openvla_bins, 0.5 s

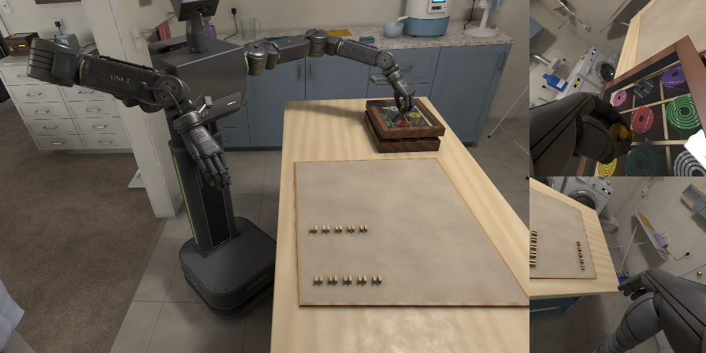R -117 -7 797, 6 81 59, 65 41 -64, 81, tips 13 -10 103, 18 89 104, 3 90 105, -11 90 102, -24 88 86. L 548 -265 1357, 19 82 55, -52 -39 76, 11, tips 13 -30 104, 21 -54 105, 5 -53 105, -9 -36 47, -18 -35 43. Base. Camera 723, -7 -81 -59

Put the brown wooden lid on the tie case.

128 128 128 128 128 128 255 128 128 128 128 128 128 128 128 128 128 128 128 128 128 128 127 132 129 130 128 131 0 128 128 128 128 128 128 128 128 128 128 128 128 128 128 128 128 128 128
